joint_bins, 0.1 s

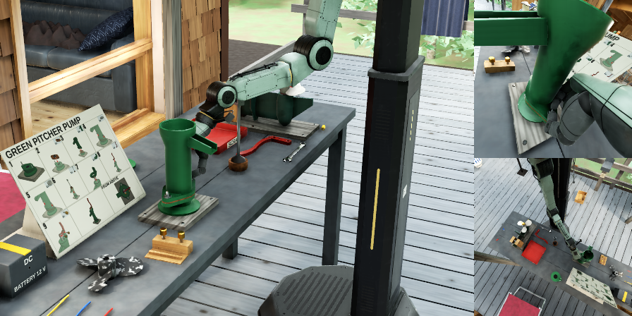R joints -57 7 76 4 -43 16, 343 490 859, -17 18 -97, 72 69 0, 0, tips 23 42 129, 25 68 132, 8 52 80, -13 49 71. Torso joints 843. Base. Camera -607 2273 1761, 38 -84 -38, -91 -41 1

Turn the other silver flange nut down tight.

128 129 126 126 130 131 1 128 128 128 128 128 128 128 128 128 128 128 128 128 128 128 128
